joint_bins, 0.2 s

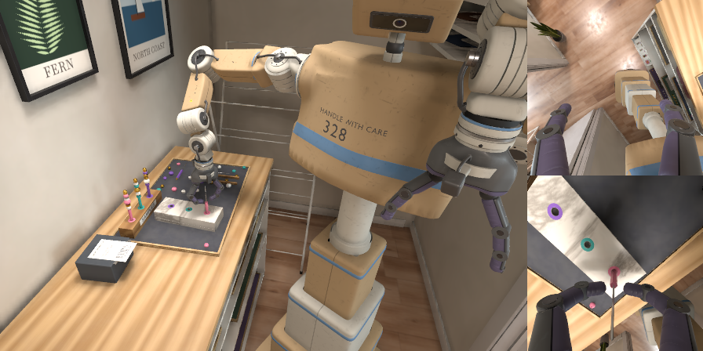R joints 51 85 -95 117 -50 -21 -49, 184 -465 98, 0 0 -100, -96 29 0, 22, tips 0 -20 130, 0 19 130. L joints 145 29 -113 107 -84 46 -109, 334 237 496, 0 0 -100, 0 -100 0, 126, tips 0 75 146, 0 -74 147. Torso joints 710. Base. Camera 758 264 806, -65 -53 -54, -65 76 4

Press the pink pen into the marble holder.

129 130 129 129 127 130 127 44 128 128 128 128 128 128 128 128 128 128 128 128 128 255 128 128 128 128 128 128 128 128 128 128
